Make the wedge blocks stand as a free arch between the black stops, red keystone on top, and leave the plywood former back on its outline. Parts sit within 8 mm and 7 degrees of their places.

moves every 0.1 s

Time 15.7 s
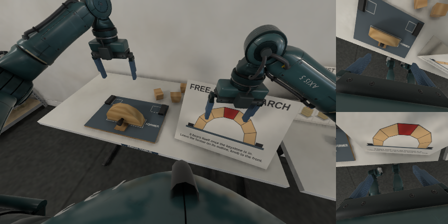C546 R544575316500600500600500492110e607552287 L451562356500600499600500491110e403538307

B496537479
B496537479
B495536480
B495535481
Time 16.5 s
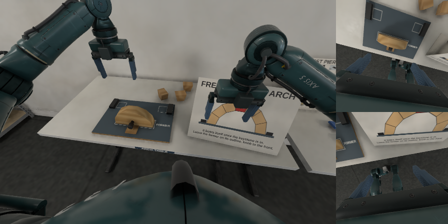C546 R544575316500600500600500492110e607552287 L451563356500600499600500491110e403538307

B498520489
B498516491
B498511494
B499506496
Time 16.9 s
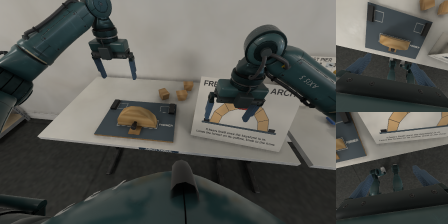C546 R544575316500600500600500492110e607552287 L451563356500600499600500491110e404538307

hold
hold
hold
hold
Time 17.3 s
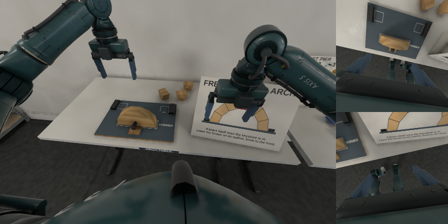C546 R544575316500600500600500492110e607552287 L451563356500600499600500491110e403538307

hold
hold
R500503500e500503500 L500503500e500503500
R500510500e500510500 L500510500e500510500
R500518500e500518500 L500519500e500518500
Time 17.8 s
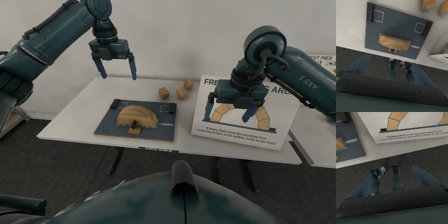C546 R544575316500600500600500492110e607551287 L451563356500600500600500491110e403538307

R500524500e500523499 L500524500e499523500
R500525500e501522499 L500525500e499522499
R500523500e501521499 L500522500e499521500
R500520500e500520500 L500520500e500520500
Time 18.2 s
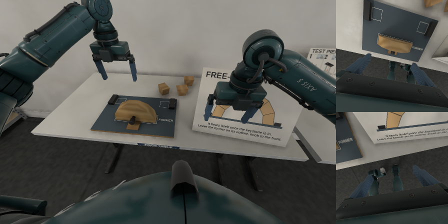C546 R544577316500600500600500492110e607551287 L451564356500600500600500491110e403538307

R500518500e500519500 L500519500e500519500
R500518500e500519500 L500519500e500519500
R500517500e500518501 L500517500e500518500
R500511500e499515502 L500511500e501515501
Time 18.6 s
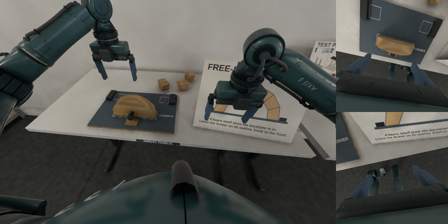C546 R544576316500600500600500492110e607551287 L451564356500600499600500491110e403538307

R500504500
hold
hold
hold
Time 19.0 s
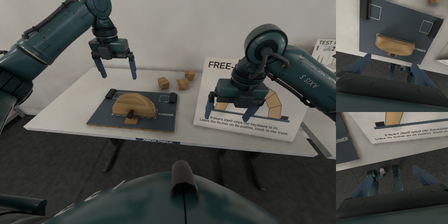C546 R544575316500600500600500492110e607552288 L451562356500600499600500491110e403538307

R500501500
L500505498502500500460
L501517492508500499460e480501488
L502530485514500499460e466502477
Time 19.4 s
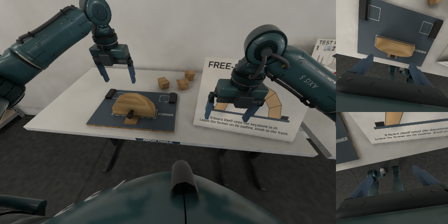C546 R544575316500600500600500492110e607552287 L451567354501600508600500491093e400539305

L502542478519501498462e461511470
L504549474522501498500
L504550474523501498500
L505542476520501497500
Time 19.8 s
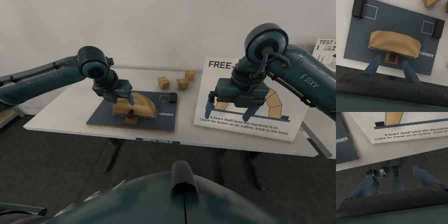C546 R544574316500600500600500492110e607551288 L453585344502593536600501490062e385545292

L504531481515501498500
L502519489509501499500
L501509495
hold
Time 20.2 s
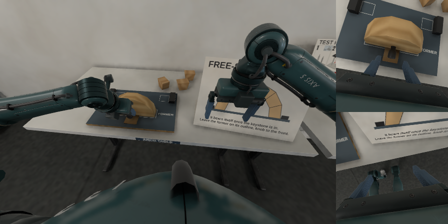C546 R544575316500600500600500492110e607551288 L454594338505587550599500489060e381550286

L500500500500500500500
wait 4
L501511508500500500487
L501523516499500499500
L501526516
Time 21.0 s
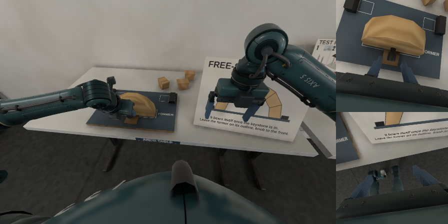C546 R544575316500600500600500492110e607551288 L454599342506587549599500490047e382552286

L501523513
L502520511
L501517510
L501511506
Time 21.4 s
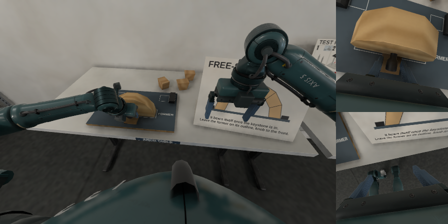C546 R544575316500600500600500492110e607551288 L455608347506587549599499489047e384556288

hold
hold
L500500500500500500460
L500500500500500500460
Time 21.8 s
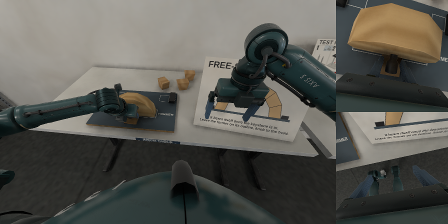C546 R544575316500600500600500492110e607551288 L455609348506587549599499489040e384557288

L500500500500500500460
hold
hold
hold
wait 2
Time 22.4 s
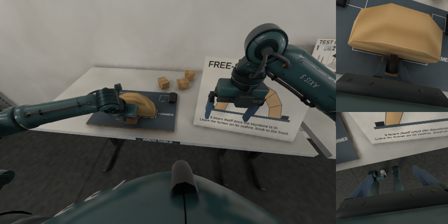C546 R544575316500600500600500492110e607551288 L455609348506587549599499490027e384557288

L501500512
L503499525
L504499531
L503499530
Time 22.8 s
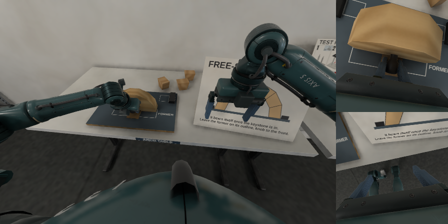C546 R544575316500600500600500492110e607551288 L456609358506588548599499489027e388557292

L503499529
L504499530
L504499530
L503499529
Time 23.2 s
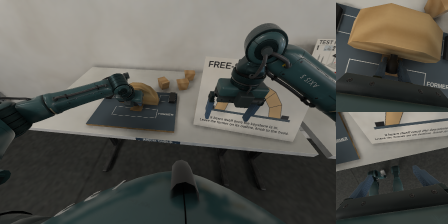C546 R544575316500600500600500492110e607551288 L457609371506588548599499489027e394558298

L503499527
L503499523
L501499513
L500499505
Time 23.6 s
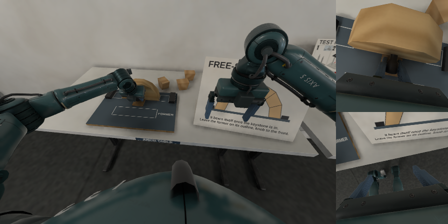C546 R544575316500600500600500492110e607551288 L458609379506587548599499489027e399558301

L500499501
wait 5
L501498500
hold
hold
hold
hold
L499499500
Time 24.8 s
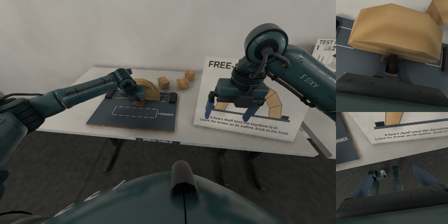C546 R544575316500600500600500492110e607551288 L458609379506587548599499490027e400558302

Le499496500
hold
hold
hold
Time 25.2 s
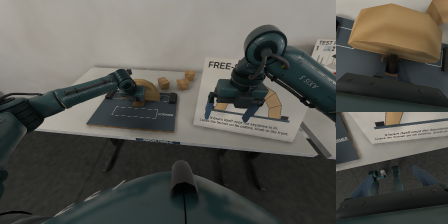C546 R544575316500600500600500492110e607552287 L458610379506587548599499489027e400558302

hold
L499499499
hold
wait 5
R499493490e503491499 L499499500500500501525
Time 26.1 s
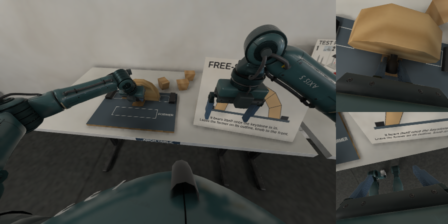C546 R544575316500600500600500492110e607552287 L458610379506587549599499489027e399558301

R498485480e508481497 L499497499
R497480474e509474496 L499487493
R497478472e508469495 L499476487500500500538
R498482476e508472494 L500469482499502500500
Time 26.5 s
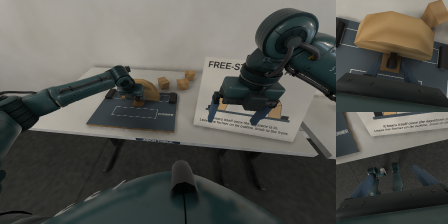C546 R543567305500600501600500492110e610541286 L457604376505587549599500489058e397556301

R498488483e506478494 L504468477499507500500e493491497
R499494491e503488497 L513472469498519500500e485490491
L521477461496531501500e485487491
L527478463496538502500
